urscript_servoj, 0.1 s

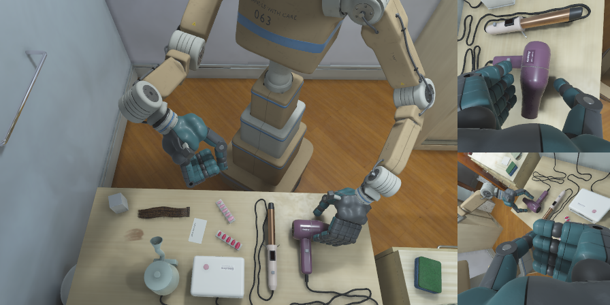R joints 70 0 53 55 -106 68, 615 114 1214, -17 64 -75, 83 -32 -46, 0, tips 0 0 181, 43 9 145, 14 9 145, -14 9 145, -43 9 145. L joints -5 45 90 -114 55 -156, 485 449 868, 50 -29 -82, -76 -59 -26, 86, tips 0 58 181, 43 -54 184, 14 -54 184, -14 -54 184, -43 -54 184. Torso joints 649. Camera 906 357 1949, -40 -29 -87, -54 84 -3
servoj([1.2220, 0.0061, 0.9208, 0.9660, -1.8558, 1.1886]) # right
rq_move(255) # right
set_thumb([0.000, 0.000, 0.181]) # right
set_index([0.043, 0.009, 0.145]) # right
set_middle([0.014, 0.009, 0.145]) # right
set_ring([-0.014, 0.009, 0.145]) # right
set_little([-0.043, 0.009, 0.145]) # right
servoj([-0.0849, 0.7802, 1.5692, -1.9912, 0.9682, -2.7211]) # left
rq_move(114) # left
set_thumb([0.000, 0.058, 0.181]) # left
set_index([0.043, -0.054, 0.184]) # left
set_middle([0.014, -0.054, 0.184]) # left
set_ring([-0.014, -0.054, 0.184]) # left
set_little([-0.043, -0.054, 0.184]) # left
set_torso([0.649])

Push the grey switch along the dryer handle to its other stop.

set_thumb([0.000, -0.001, 0.181]) # right
servoj([-0.1485, 0.9090, 1.6791, -1.9069, 0.9525, -2.6434]) # left
rq_move(113) # left
set_index([0.043, -0.055, 0.184]) # left
set_middle([0.014, -0.055, 0.184]) # left
set_ring([-0.014, -0.055, 0.184]) # left
set_little([-0.043, -0.055, 0.184]) # left
